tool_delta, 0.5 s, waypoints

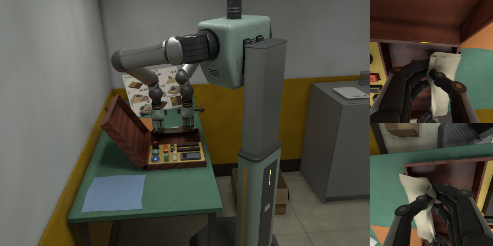R -11 787 1610, 0 100 9, 6 9 -99, 0, tips 0 -6 144, 23 10 143, 0 11 149, -23 -2 145. L -178 789 1596, 0 100 9, -7 -9 99, 0, tips 0 4 144, 23 -11 143, 0 -11 148, -23 -4 143. Base. Camera 858, -2 42 91, 100 4 0

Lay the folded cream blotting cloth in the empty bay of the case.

R501514504503500500500t500518490i500500500m500480492r500493496 L501487503497500500500t500481488i500500500m500519492r500502499 B500500500
